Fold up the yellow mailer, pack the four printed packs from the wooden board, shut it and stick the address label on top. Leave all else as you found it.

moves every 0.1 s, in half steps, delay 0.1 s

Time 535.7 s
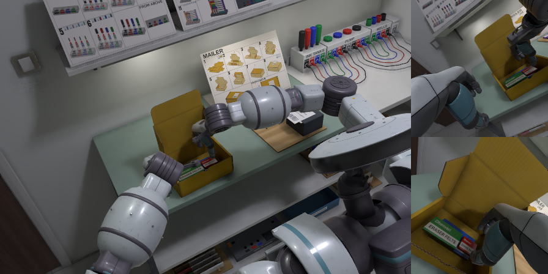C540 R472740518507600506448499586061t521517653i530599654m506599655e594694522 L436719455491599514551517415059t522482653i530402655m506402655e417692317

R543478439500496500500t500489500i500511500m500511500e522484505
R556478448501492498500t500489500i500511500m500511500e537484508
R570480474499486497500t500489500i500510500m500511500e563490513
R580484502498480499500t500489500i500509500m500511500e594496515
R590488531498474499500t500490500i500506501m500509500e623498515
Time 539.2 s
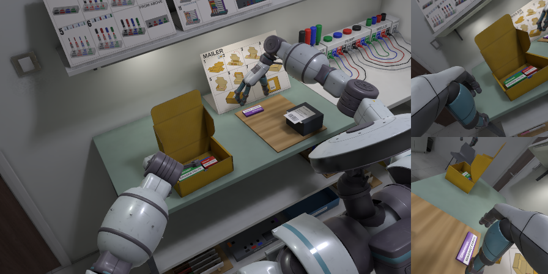C540 R526744605495600508409499459114t521490653i530623656m506625655e613701525 L436719455491599514551517415059t522482653i530402655m506402655e417692317

R494550503
R494564503
R496568503
R499556502
R500538500500500500500
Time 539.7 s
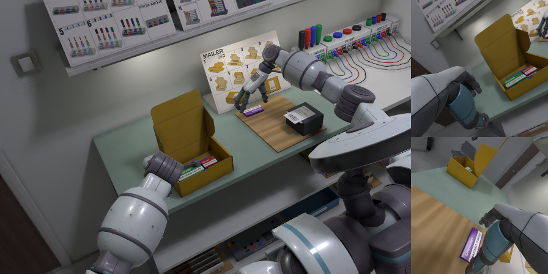C540 R525756606495600508409499459114t521490653i530623656m506625655e611707524 L436719455491599514551517415059t522482653i530402655m506402655e417692317

R498522499e498504499
hold
hold
Ri500504498
Ri500503499
